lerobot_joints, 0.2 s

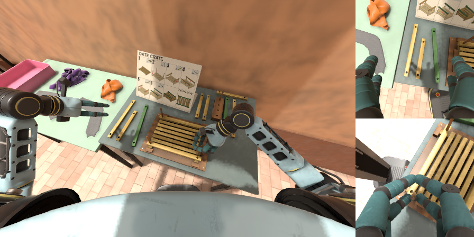R joints 8 42 -28 130 70 -91 41, 306 -89 978, -14 51 -85, 97 22 -3, 0, tips 19 -5 131, 19 7 131, -19 9 131, -19 -13 131. L joints -9 39 27 135 51 -94 95, 432 361 1081, 56 -8 -82, -15 -99 0, 112, tips 19 66 131, 19 -66 131, -19 -66 131, -19 66 131. Torso joints 801. Base. Head 0 57. Camera 122 1 1488, 54 0 -84, 0 -100 0
{"right_j1.pos": 8.4, "right_j2.pos": 41.9, "right_j3.pos": -28.4, "right_j4.pos": 130.4, "right_j5.pos": 70.4, "right_j6.pos": -90.7, "right_j7.pos": 40.6, "right_grip.pos": 0, "right_thumb_x.pos": 18.6, "right_thumb_y.pos": -4.7, "right_thumb_z.pos": 130.6, "right_index_x.pos": 18.6, "right_index_y.pos": 6.9, "right_index_z.pos": 130.6, "right_middle_x.pos": -18.6, "right_middle_y.pos": 8.5, "right_middle_z.pos": 130.8, "right_ring_x.pos": -18.6, "right_ring_y.pos": -12.7, "right_ring_z.pos": 130.5, "left_j1.pos": -9.4, "left_j2.pos": 39.2, "left_j3.pos": 26.5, "left_j4.pos": 134.7, "left_j5.pos": 50.8, "left_j6.pos": -94.4, "left_j7.pos": 94.7, "left_grip.pos": 100, "left_thumb_x.pos": 18.6, "left_thumb_y.pos": 66.0, "left_thumb_z.pos": 131.1, "left_index_x.pos": 18.6, "left_index_y.pos": -66.1, "left_index_z.pos": 131.0, "left_middle_x.pos": -18.6, "left_middle_y.pos": -66.1, "left_middle_z.pos": 131.0, "left_ring_x.pos": -18.6, "left_ring_y.pos": 66.0, "left_ring_z.pos": 131.1, "t1.pos": 801.2, "forward.pos": 0.0, "left.pos": 0.0, "turn_left.pos": 0.0, "pan.pos": -0.1, "tilt.pos": 57.4}

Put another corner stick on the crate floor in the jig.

{"right_j1.pos": 6.1, "right_j2.pos": 43.0, "right_j3.pos": -28.2, "right_j4.pos": 132.2, "right_j5.pos": 69.3, "right_j6.pos": -89.1, "right_j7.pos": 40.4, "right_grip.pos": 0, "right_thumb_x.pos": 18.6, "right_thumb_y.pos": 1.2, "right_thumb_z.pos": 128.2, "right_index_x.pos": 18.6, "right_index_y.pos": -2.5, "right_index_z.pos": 126.7, "right_middle_x.pos": -18.6, "right_middle_y.pos": -1.0, "right_middle_z.pos": 126.6, "right_ring_x.pos": -18.6, "right_ring_y.pos": -3.0, "right_ring_z.pos": 126.9, "left_j1.pos": -9.5, "left_j2.pos": 39.1, "left_j3.pos": 26.6, "left_j4.pos": 134.8, "left_j5.pos": 50.8, "left_j6.pos": -94.4, "left_j7.pos": 94.7, "left_grip.pos": 100, "left_thumb_x.pos": 18.6, "left_thumb_y.pos": 66.1, "left_thumb_z.pos": 131.0, "left_index_x.pos": 18.6, "left_index_y.pos": -66.2, "left_index_z.pos": 131.0, "left_middle_x.pos": -18.6, "left_middle_y.pos": -66.2, "left_middle_z.pos": 131.0, "left_ring_x.pos": -18.6, "left_ring_y.pos": 66.2, "left_ring_z.pos": 131.0, "t1.pos": 801.2, "forward.pos": 0.0, "left.pos": 0.1, "turn_left.pos": 0.0, "pan.pos": -0.1, "tilt.pos": 57.4}
